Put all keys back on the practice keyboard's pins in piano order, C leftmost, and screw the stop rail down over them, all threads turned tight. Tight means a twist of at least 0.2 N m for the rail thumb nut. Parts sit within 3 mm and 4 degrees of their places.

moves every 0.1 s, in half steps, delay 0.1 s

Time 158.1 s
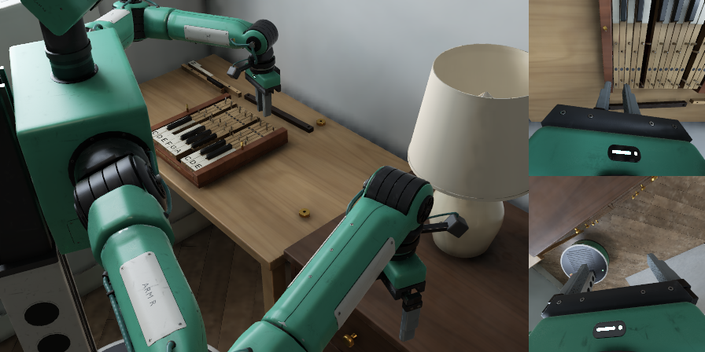C538 R535701415499600500533500405110e473665349 L487740623498600500451499587023e401684657

hold
hold
hold
L492498509500506500500
L488498524500514500500
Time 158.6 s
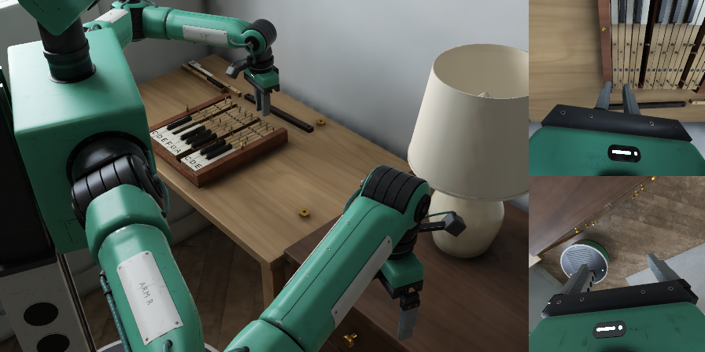C538 R535701415499600500533500405110e473665349 L487740623498600500452499588023e400684657

L479498558500530500500
L470500591500546500500
L461500615501558498500
L455498625500566497500
L455498628498570499500
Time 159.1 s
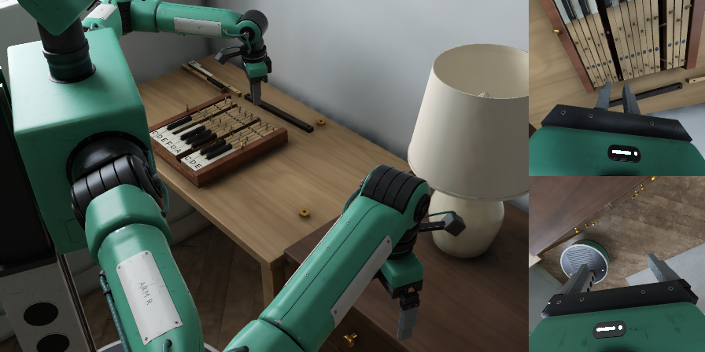C538 R535701415499600500533500405110e473665349 L479740645498600501488499599023e387677658

L455498631501570498500
L455498628501568498500
L456500627503568500500
L457514625503568500500
L458530621502564501500
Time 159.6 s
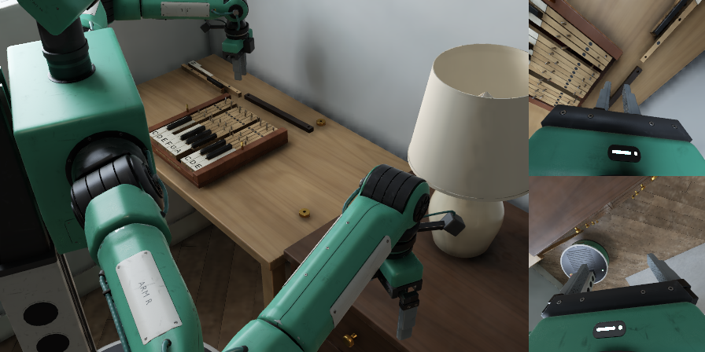C538 R535701415499600500533500405110e473665349 L468740680499600501550500586023e379673658

L466554596500552500500
L476568568501538498500
L487556535503522500500
L495532509
L498514499
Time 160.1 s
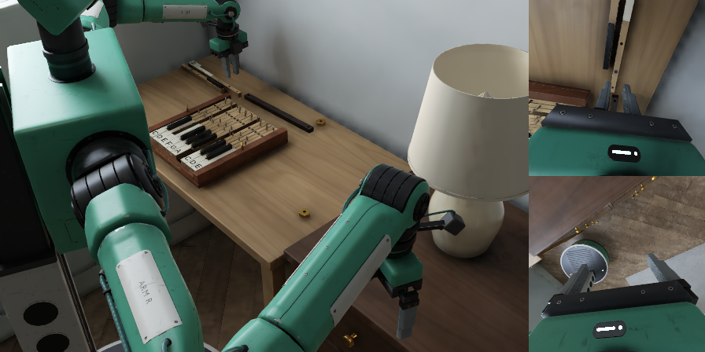C538 R535700415499600500533500405110e473665349 L461754700499600501578500563023e382677658

hold
hold
L500498497
hold
hold
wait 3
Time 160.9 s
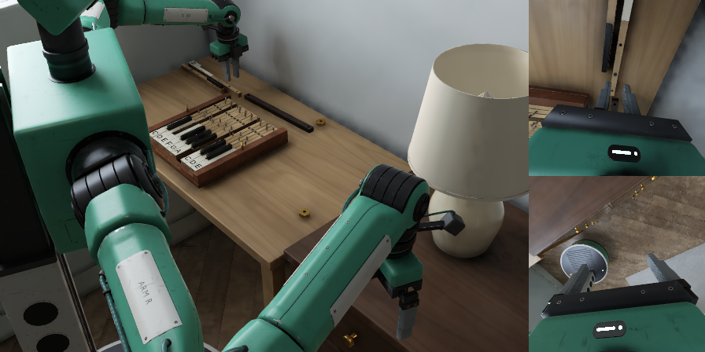C538 R535701415499600500533500405110e473665349 L461755700499600501578500563023e382677658

L497508497
L494518495498500499500
L493528496
L494532498
L497530497e510504500
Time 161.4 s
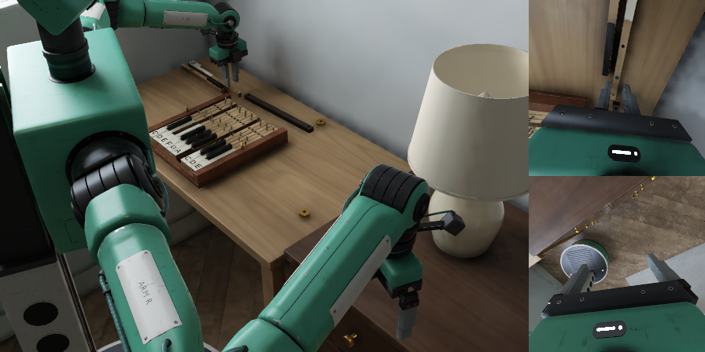C538 R535701415499600500533500405110e473665349 L460760699500600501577500563023e382678658

L497524497
L498514499
L498508499
L498502499
hold
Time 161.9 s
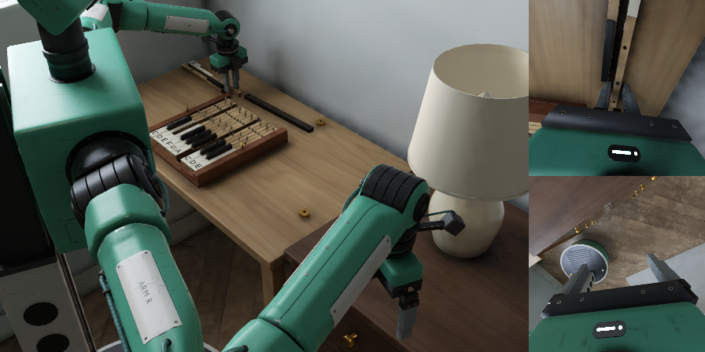C538 R535701415499600500533500405110e473665349 L460765699500600501578500563023e383679658

hold
hold
L498496499500500500478
hold
hold
hold
